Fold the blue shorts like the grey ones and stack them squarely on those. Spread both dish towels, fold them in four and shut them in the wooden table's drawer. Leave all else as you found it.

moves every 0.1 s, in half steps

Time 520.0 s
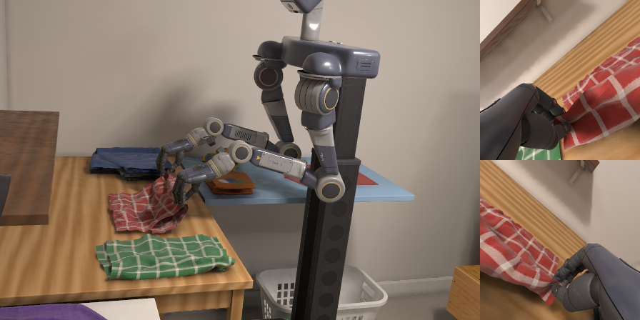C516 R446648706473596490411471465000t515543622i520556626m505553625r487547622l473550609e554630740 L468649639472596492593529523000t520456623i523443627m504454622r487453622l472451609e580630653

R491454496499500498500 L491454498502500499500
R491454498 L491454498
R491454498 L491454496
R491454496 L491454496
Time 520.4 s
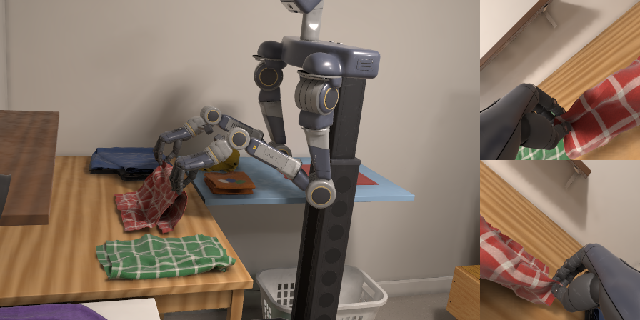C516 R444639705474596489411472465000t515543622i520556626m505553625r487547622l473550609e545632741 L465639638472596493593529523000t520456623i523443627m504454622r487453622l472451609e572633645

R491454496 L491454498499502498500
R491454496502500499500 L491454498
R491456498 L491454498
R496462499 L494460500
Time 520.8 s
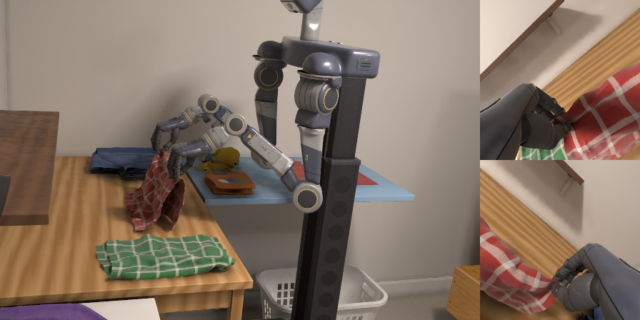C516 R441629704474596490411472465000t515543622i520556626m505553625r487547622l473550609e534634741 L463629637473596493593528522000t520456623i523443627m504454622r487453622l472451609e561634634

R498468499 L498468501
R500470500 L500472500
R500470500 L499470498
R500470500 L499470498e464490466
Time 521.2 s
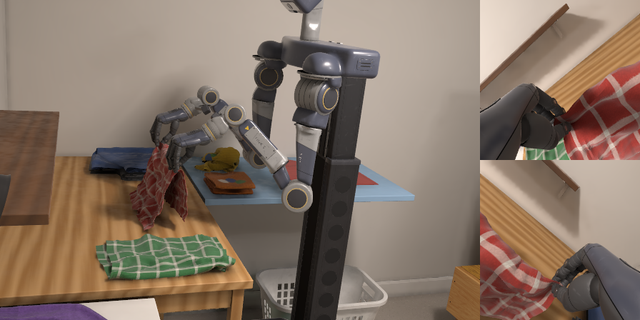C516 R440621704474596490411472465000t515543622i520556626m505553625r487547622l473550609e526634741 L462621637473596493593528522000t520456623i523443627m504454622r487453622l472451609e554633628

R498472499 L500472500
R498472499 L500472500
R500472500 L498470501
R502474501 L500474500
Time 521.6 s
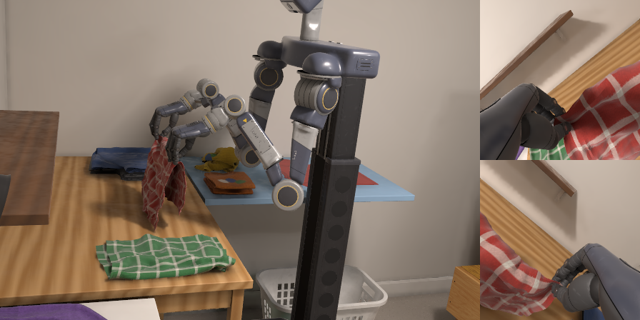C516 R440615704474596490411472465000t515543622i520556626m505553625r487547622l473550609e519633741 L461615637473596493593528522000t520456623i523443627m504454622r487453622l472451609e546630622

R502478501 L502480499
R502480501 L502482501
R502482499 L502482501
L502488499
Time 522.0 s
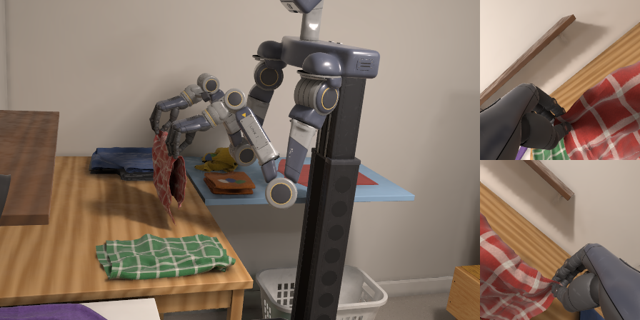C516 R440610704474596490411472465000t515543622i520556626m505553625r487547622l473550609e513632741 L461611637473596493593528522000t520456623i523443627m504454622r487453622l472451609e541629619

hold
R502498501
hold
hold
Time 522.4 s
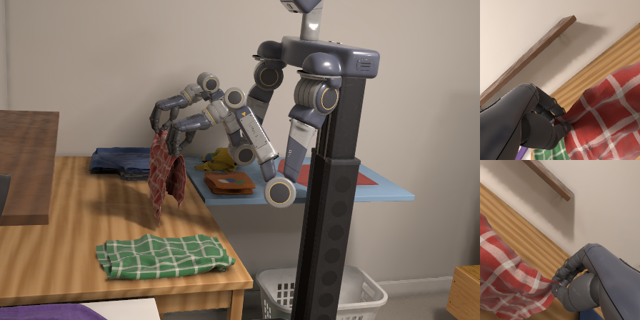C516 R440610704474596490411472465000t515543622i520556626m505553625r487547622l473550609e513632741 L461610637473596493593528522000t520456623i523443627m504454622r487453622l472451609e541628619

hold
hold
hold
hold
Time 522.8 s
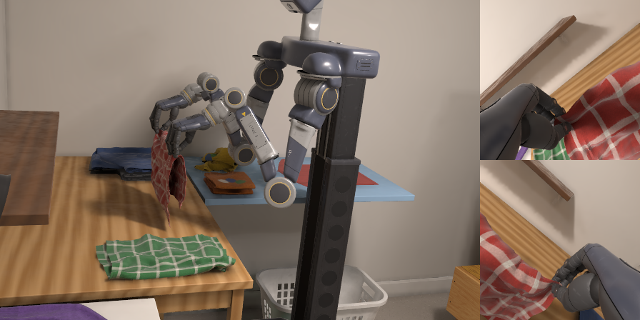C516 R440610704474596490411472465000t515543622i520556626m505553625r487547622l473550609e513632741 L461610637473596493593528522000t520456623i523443627m504454622r487453622l472451609e541628619

hold
hold
hold
hold
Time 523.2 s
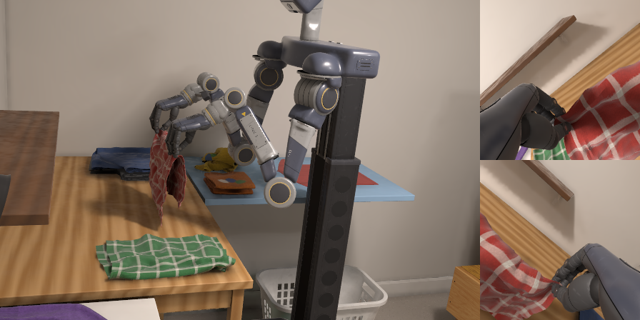C516 R440610704474596490411472465000t515543622i520556626m505553625r487547622l473550609e513632741 L461610637473596493593528522000t520456623i523443627m504454622r487453622l472451609e541628619

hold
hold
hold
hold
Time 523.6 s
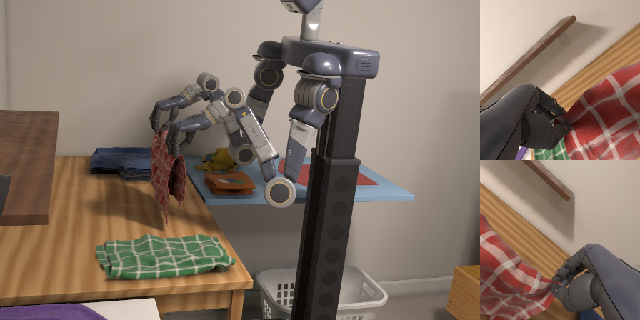C516 R440610704474596490411472465000t515543622i520556626m505553625r487547622l473550609e513632741 L461610637473596493593528522000t520456623i523443627m504454622r487453622l472451609e541628619

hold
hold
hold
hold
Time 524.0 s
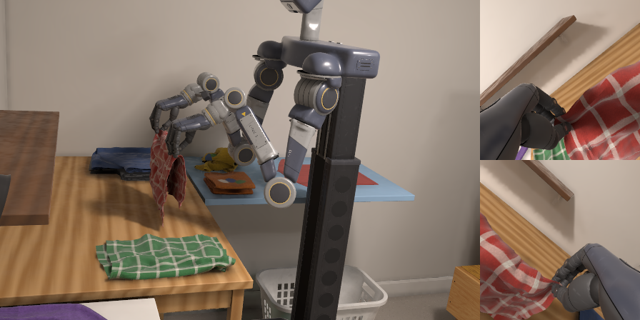C516 R440610704474596490411472465000t515543622i520556626m505553625r487547622l473550609e513632741 L461610637473596493593528522000t520456623i523443627m504454622r487453622l472451609e541628619

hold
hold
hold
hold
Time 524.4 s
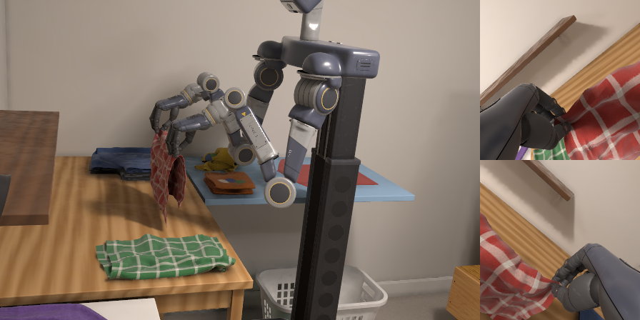C516 R440610704474596490411472465000t515543622i520556626m505553625r487547622l473550609e513632741 L461610637473596493593528522000t520456623i523443627m504454622r487453622l472451609e541628619

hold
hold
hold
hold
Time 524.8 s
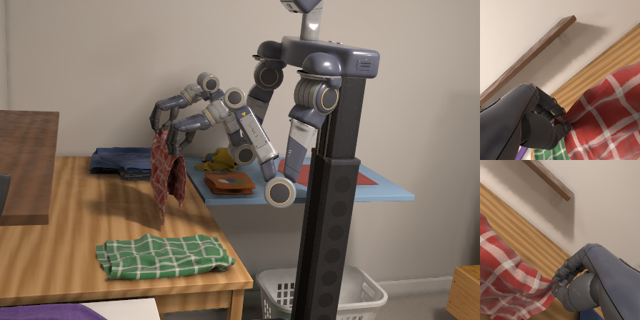C516 R440610704474596490411472465000t515543622i520556626m505553625r487547622l473550609e513632741 L461610637473596493593528522000t520456623i523443627m504454622r487453622l472451609e541628619

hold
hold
R499510498501500496500 L500508500501500498500
R495520497502500493500 L496518499503498495500
R493522498503500495500 L493524498502498493500
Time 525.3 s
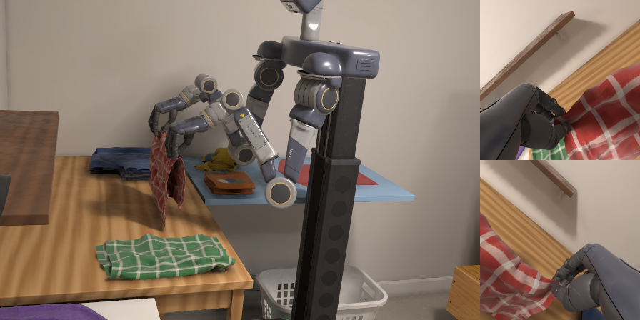C516 R439613703477597491410476464000t515543622i520556626m505553625r487547622l473550609e513632741 L460613637476597494594525523000t520456623i523443627m504454622r487453622l472451609e541629619

R493522498503500495500 L491522498500500494500
R489518499501500496500 L489518497501500496500
R485516498501500496500 L486516495501500496500
R484514496501500496500 L484516494501500496500
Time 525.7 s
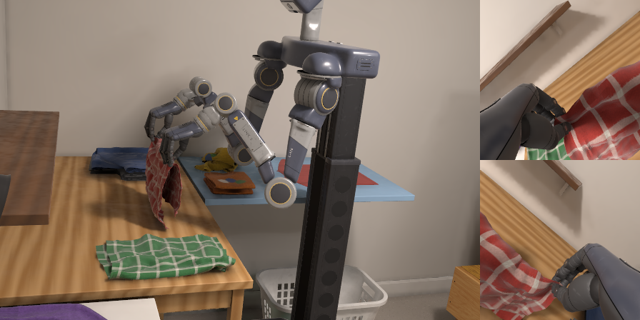C516 R436617703481598493409480464000t515543622i520556626m505553625r487547622l473550609e513632741 L457617636480598495595521523000t520456623i523443627m504454622r487453622l472451609e541628619

R486516495501500496500 L484516496501500496500
R493520498501500498500 L493518498
R500522500501500498500 L502520501501500498500
R504522501 L507522502
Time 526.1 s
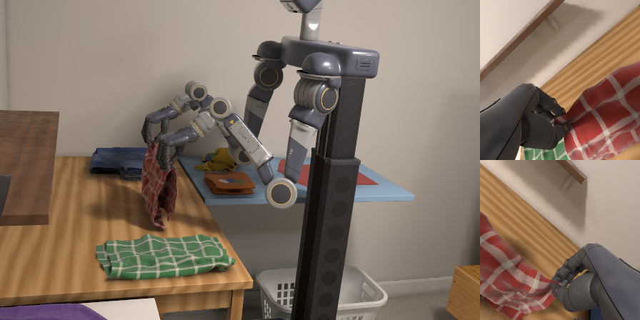C516 R434622702484598493408482464000t515543622i520556626m505553625r487547622l473550609e513632741 L456622636483598496596518524000t520456623i523443627m504454622r487453622l472451609e542629620

R504522501501500498500 L504524501501500498500
R504524501 L504524499
R504522501501500498500 L502522501499500498500
R502512501 L502514501499500498500
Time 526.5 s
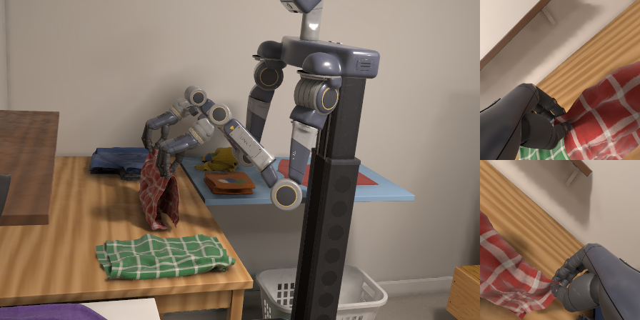C516 R435627702485599494408484464000t515543622i520556626m505553625r487547622l473550609e517633741 L456627636484599496596516524000t520456623i523443627m504454622r487453622l472451609e546630622

hold
hold
hold
hold
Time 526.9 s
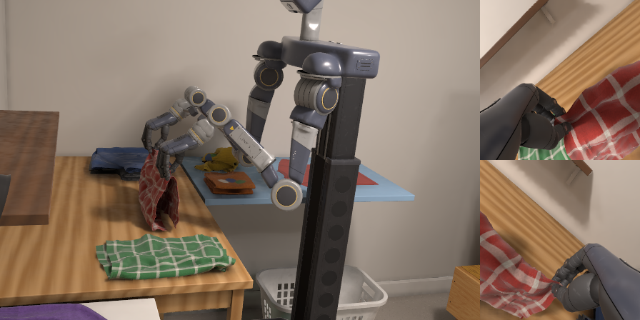C516 R435627702485599494408484464000t515543622i520556626m505553625r487547622l473550609e517633741 L456627636485599496596516524000t520456623i523443627m504454622r487453622l472451609e546630622

hold
hold
hold
hold
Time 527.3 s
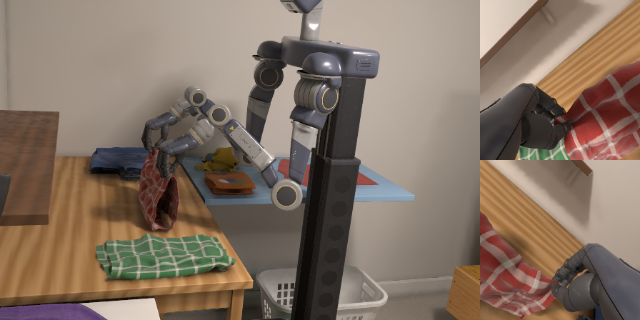C516 R435627702485599494408484464000t515543622i520556626m505553625r487547622l473550609e517633741 L456627636485599496596516524000t520456623i523443627m504454622r487453622l472451609e546630622

hold
hold
R493500498499500498500 L491500498501500498500
R482502495501500498500 L482502495501500496500
R475504492503500495500 L477502492501500496500
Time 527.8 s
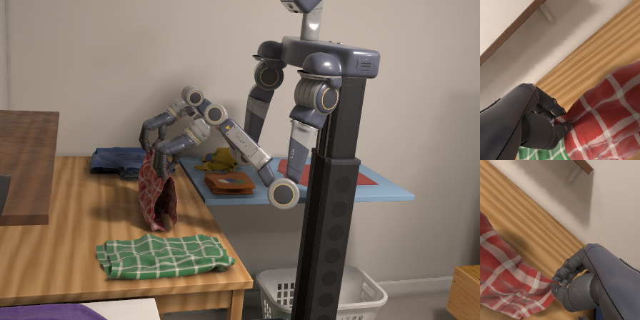C516 R432628702487599495408486464000t515543622i520556626m505553625r487547622l473550609e514632741 L453628635487599497596514524000t520456623i523443627m504454622r487453622l472451609e543629621

R475502492 L475502492501500496500
R478502494501500498500 L478502494501500496500e474486480
R480504495501500496500 L480504495501500498500e476486482
R478512494501500496500 L476512494501500496500
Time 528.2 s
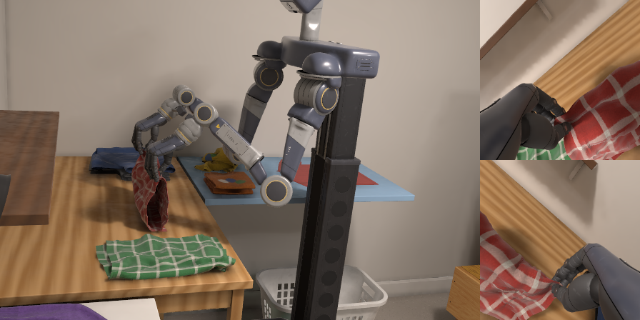C516 R426629700491599496407490464000t515543622i520556626m505553625r487547622l473550609e508631740 L448629633490599497597510524000t520456623i523443627m504454622r487453622l472451609e538627617

R473520491503500495500 L471520493502500493500
R469524492502500493500 L471524491502498493500
R469524492502502493500i499478490 L471524491502498493500
R471524493502502493500 L471524491502498493500
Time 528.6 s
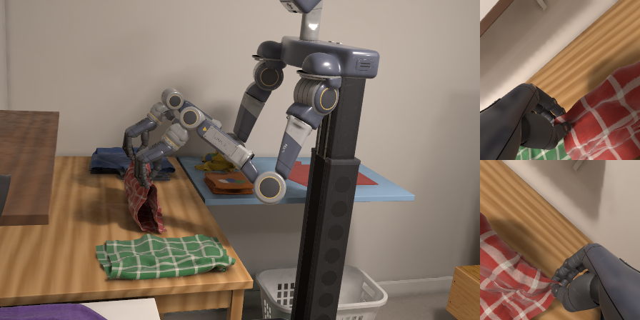C516 R420635698496600498407496464000t516543622i522556626m505554625r487547622l473550609e503629739 L441635632496600499597504525000t520456623i523443627m504454622r487453622l472451609e533624615

R473524493502502493500 L471524491501498496500
R473528491502502493500i496478491l500499500 L473528493500498494500
R473530491504500493500t502527486 L473530493502500493500
R471530493504500493500 L473530493504500493500
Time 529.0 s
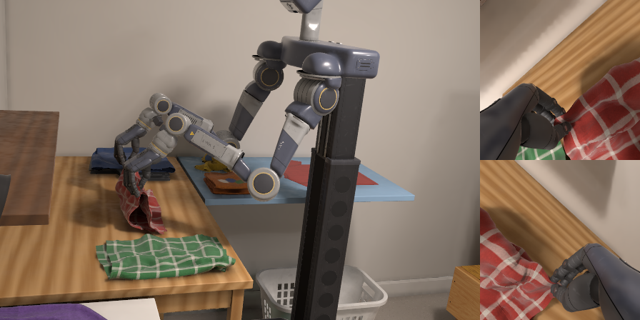C516 R413641696502600501406503465000t517543623i523555627m505553625r487547622l473549609e497626738 L434641630502600501597498526000t520456623i523443627m504454622r487453622l472451609e528622614

R471532493502502493500i496478490m500490495 L471530491502498491500
R473532493502502493500t503528485e473484499 L471532491502498491500
R473530493502502493500 L473532493502500493500
R473530493502502493500 L473530493502500493500
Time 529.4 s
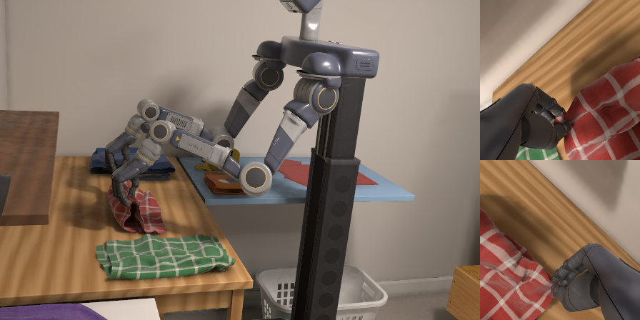C516 R407649695509600503406509466000t516543623i522555627m504553625r487547622l473549609e491623738 L428649628509600502596491526000t520456623i523443627m504454622r487453622l472451609e523618614

R473530493502500493500 L473530493502498493500
R475526492502500493500 L475524492502498493500
R479520493503500495500 L479520493
R480518495501500496500 L482518495501500496500
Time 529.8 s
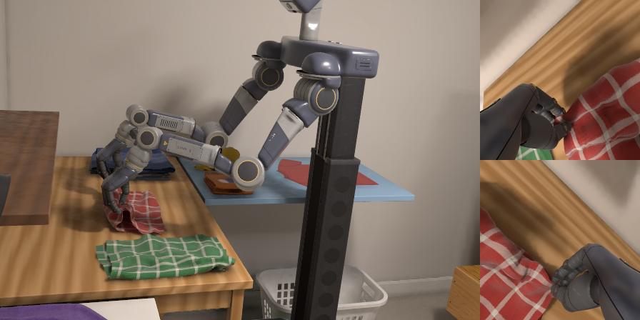C516 R401655693514599505407515466000t516543623i522555627m504553625r487547622l473549609e486619735 L422655626514599504595486527000t520456623i523443627m504454622r487453622l472451609e517615615

R480518495501500496500 L482518495501500496500
R480518495503500495500 L480518495501500496500
R482518495 L480518495501500496500
R482518495501500496500 L480518495503500495500
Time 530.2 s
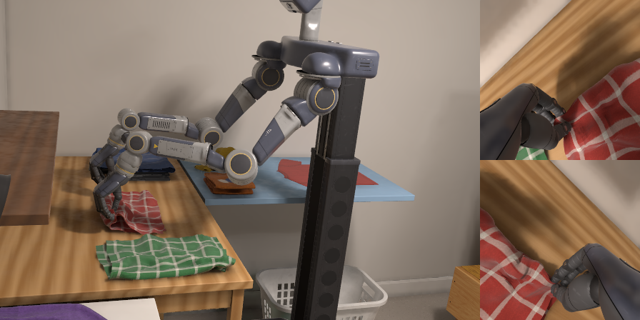C516 R397659692517598506408518467000t516543623i522555627m504553625r487547622l473549609e481615733 L418658625518598505595482527000t520456623i523443627m504454622r487453622l472451609e512611616

R482516495501500496500 L482518495503500495500
R482514495501500498500 L482516495501500496500
R482516496503500497500 L484514494499500496500
R484514496503500495500 L484514496501500498500
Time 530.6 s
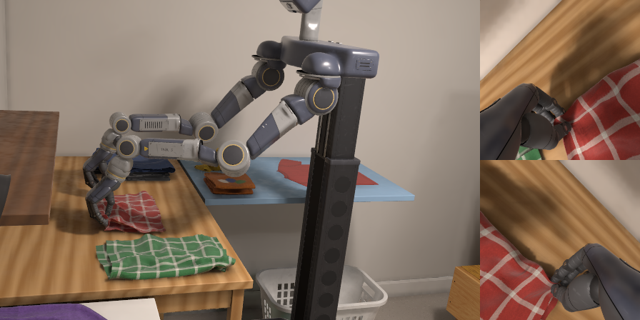C516 R392663691521597508408523467000t516543623i522555627m504553625r487547622l473549609e476610730 L413663624522597506594477526000t520456623i523443627m504454622r487453622l472451609e506605618

R486512495 L486514495501500498500
R493506496 L493506498
R500500500500502500500
hold
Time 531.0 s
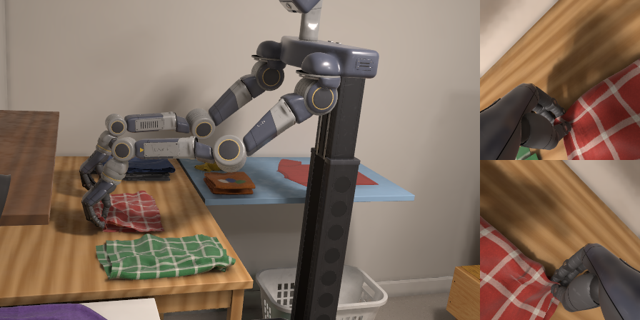C516 R390665690523597508409524468000t516543623i522555627m504553625r487547622l473549609e473607728 L411664624523597506594476526000t520456623i523443627m504454622r487453622l472451609e503603620

hold
hold
hold
R500498500t503524488i498482492m500494496r500503500l499503501 Lt499477488i497519492m500500499r500497500l499497501
R500496500t500504497i499498497m500507499r499514502l497512502 L500496500t496497497i498503497m500487502r499486502l497487502
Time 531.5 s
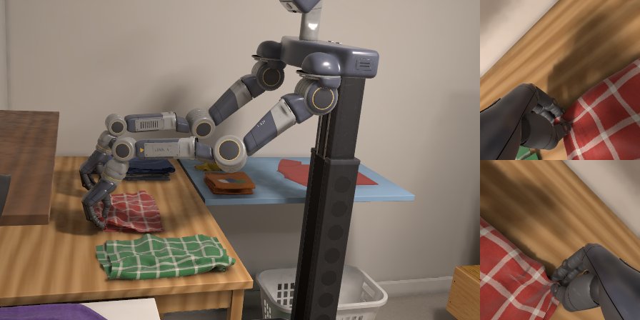C516 R390665690523597508409524468000t517543623i526554626m504553625r487548622l472550610e473606728 L412665624523597506594476526000t520456623i522442627m504453622r487452622l472450610e503603620

R500494500499500502500t498481502i499516500m500518501r499526502l498524501 Lt495522502i499482500m500473503r498470502l498475501
Rt498471502i495524499m500521500r499531501l500525500 L500496500501500502500t495531502i500480499m500470503r499470501l501474500
R502496499t500470502i497522499m500517500r501519498 L502496499t497530502i500481499m500479501r501481499l502483499
R500496500501500502500t500485500i498512499m500512499r501509498l501509499 L502494499499500502500t499514500i500491499r502493497l502491499
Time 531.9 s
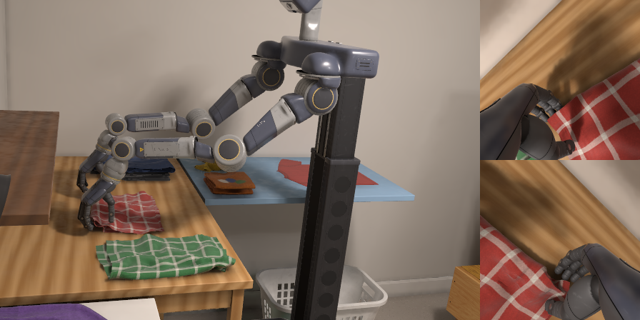C516 R389664690522597508408523468046t515516624i521577625m504575625r487579623l471577610e473607728 L411664623522597506594477526047t515485624i521422625m504422625r487421623l471422610e503602620

R500494500m500506500l501506499 L500496500l501495499
L500496500
R500496500499500502500t500501500 L500494500501500502500
R500496500
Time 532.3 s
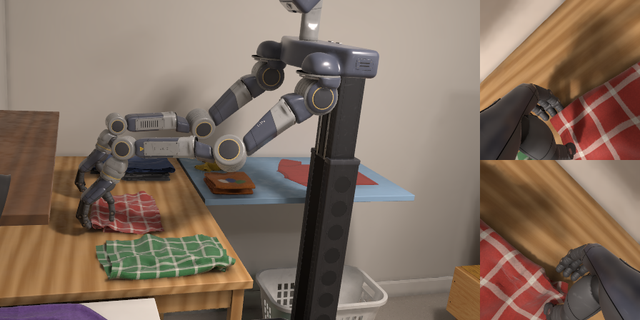C516 R389663690520598507408522467051t515514624i521579625m504579625r487580622l472581610e473607729 L410663623521598506594478526051t514486624i521421625m504420625r488420621l472418610e503602620

R500494500 L502496499499500502500
R500494500499500502500 L500494500
R502488499499500504500 L502488499499500502500
R504482501499500504500 L504482499499500504500
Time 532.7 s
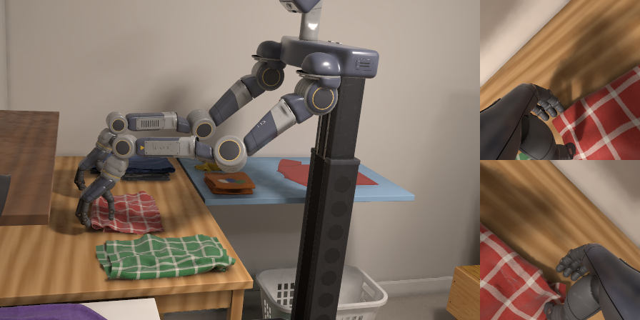C516 R388662690518598507408519467050t515514624i521579625m504579625r487580622l472581609e474607729 L410662623519598505594480526051t514486624i521421625m504420625r488420621l472418610e503603619

R504478501497500505500 L506480500498500507500
R504480501498500507500 L504478501498500507500
R504480501498500507500 L504480501500500506500
R507478502497500505500 L506478500500500506500
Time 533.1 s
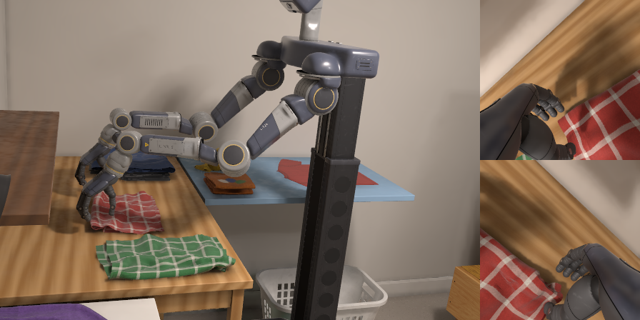C516 R389657690514599505407514467050t515514624i521579625m504579625r487580622l472581609e476610731 L410657623514599504595486527051t514486624i521421625m504420625r488420621l472418610e506605617

R511468503498500507500 L511468501498500507500
R516460504497500511500 L516458504496500509500e518512483
R518454505497500511500 L520454505497500511500
R520452505496498509500 L520454505497500511500
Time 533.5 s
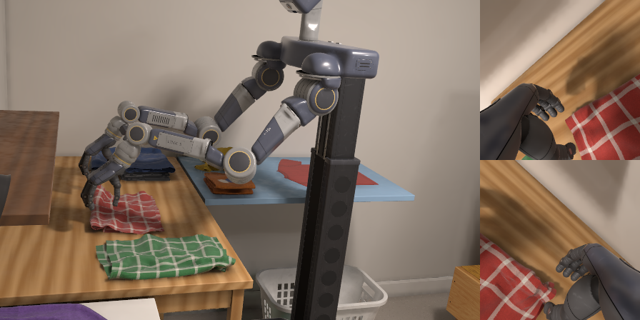C516 R391649691506600502406507467050t515514624i521579625m504579625r487580622l472581609e480614733 L413648624506600502596494527051t514486624i521421625m504420625r488420621l472418610e511609614

R519454503497498511500 L518454505497500511500
R518458504497500511500 L518458504497500511500
R511474503 L511474503
R504490501498500501500
